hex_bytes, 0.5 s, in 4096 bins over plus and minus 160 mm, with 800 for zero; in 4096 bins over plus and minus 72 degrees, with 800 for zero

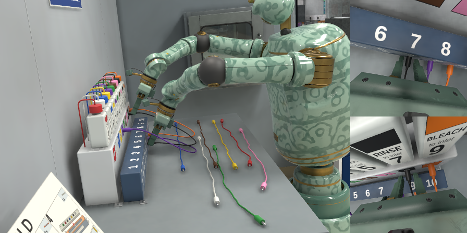R -201 361 1536, -51 85 -10, -5 8 100, 26. L -134 456 1419, -50 87 -1, -3 0 100, 26. Base. Camera 504, -2 25 97, 100 9 0

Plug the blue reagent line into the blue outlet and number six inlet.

7F480B73C7FB7FF80EC317FD7F57188077FE7F4C2C7FC800800
